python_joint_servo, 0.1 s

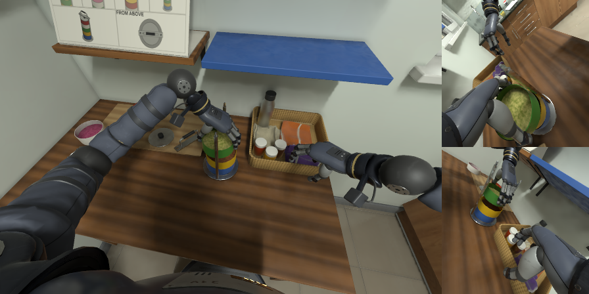R joints 60 81 -76 135 57 -33 24, 427 -196 148, 18 17 -97, 72 65 24, 59, tips 15 10 125, 24 84 126, 7 84 126, -10 40 66, -21 39 60. L joints 52 29 -45 101 80 -89 -38, 487 71 149, 3 6 -100, 5 100 6, 96, tips 16 13 121, 21 -108 121, 4 -108 125, -13 -105 123, -28 -104 102. Torso joints 692. Base. Head 8 52. Camera 125 10 596, 61 9 -79, 14 -99 0
right.servo_j([1.043, 1.405, -1.330, 2.359, 0.992, -0.580, 0.416])
right.gripper.move(0.059)
right.move_thumb(0.015, 0.010, 0.125)
right.move_index(0.024, 0.084, 0.126)
right.move_middle(0.007, 0.084, 0.126)
right.move_ring(-0.010, 0.040, 0.066)
right.move_little(-0.021, 0.039, 0.060)
left.servo_j([0.913, 0.511, -0.790, 1.765, 1.395, -1.553, -0.655])
left.gripper.move(0.096)
left.move_thumb(0.016, 0.013, 0.121)
left.move_index(0.021, -0.108, 0.121)
left.move_middle(0.004, -0.108, 0.125)
left.move_ring(-0.013, -0.105, 0.123)
left.move_little(-0.028, -0.104, 0.102)
torso.move(0.692)
base.move(0.000, 0.000, 0.000)
head.move(0.140, 0.908)

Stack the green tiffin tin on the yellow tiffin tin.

right.servo_j([1.042, 1.406, -1.330, 2.360, 0.991, -0.580, 0.417])
right.move_ring(-0.010, 0.040, 0.067)
right.move_little(-0.021, 0.040, 0.059)
left.servo_j([0.910, 0.495, -0.801, 1.763, 1.379, -1.544, -0.647])
left.gripper.move(0.091)
left.move_thumb(0.012, 0.001, 0.123)
left.move_index(0.020, -0.103, 0.123)
left.move_middle(0.005, -0.094, 0.127)
left.move_ring(-0.013, -0.100, 0.123)
left.move_little(-0.029, -0.105, 0.102)
head.move(0.142, 0.908)
